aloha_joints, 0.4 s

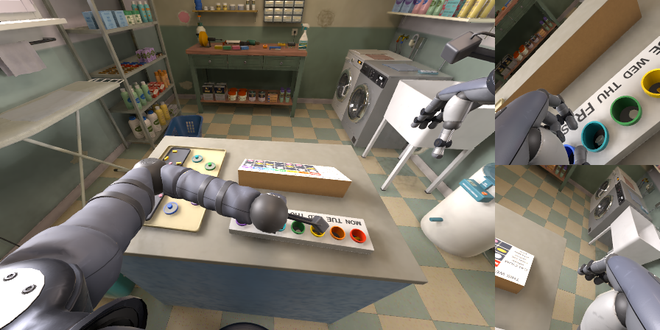R joints 93 45 -57 100 -112 101 -134, 568 -222 339, 0 0 -100, 100 0 0, 96, tips 15 -12 123, 21 106 124, 4 106 125, -13 107 122, -28 104 102. L joints 68 29 -85 128 33 -103 95, 433 49 59, 1 0 -100, -100 -7 -1, 12, tips 17 -28 107, 18 -65 107, 7 -44 64, -10 -42 57, -22 -42 51. Torso joints 655. Base. Head 20 42. Camera 129 28 553, 70 25 -67, 34 -94 0
[1.180, 0.498, -1.492, 2.233, 0.575, -1.790, 1.654, 0.13, 0.017, -0.028, 0.107, 0.018, -0.065, 0.107, 0.007, -0.044, 0.064, -0.010, -0.042, 0.057, -0.022, -0.042, 0.051, 1.620, 0.782, -0.993, 1.752, -1.957, 1.762, -2.331, 1.00, 0.015, -0.012, 0.123, 0.021, 0.106, 0.124, 0.004, 0.106, 0.125, -0.013, 0.107, 0.122, -0.028, 0.104, 0.102, 0.655, 0.000, 0.000, 0.000, 0.347, 0.736]

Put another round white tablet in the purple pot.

[1.183, 0.813, -1.446, 2.338, 0.621, -1.646, 1.564, 0.14, 0.018, -0.027, 0.107, 0.018, -0.067, 0.108, 0.007, -0.043, 0.073, -0.010, -0.041, 0.062, -0.021, -0.039, 0.058, 1.619, 0.784, -0.993, 1.752, -1.956, 1.762, -2.332, 1.00, 0.015, -0.012, 0.123, 0.021, 0.106, 0.124, 0.004, 0.106, 0.125, -0.013, 0.107, 0.122, -0.028, 0.104, 0.102, 0.655, 0.000, 0.000, 0.000, 0.347, 0.736]
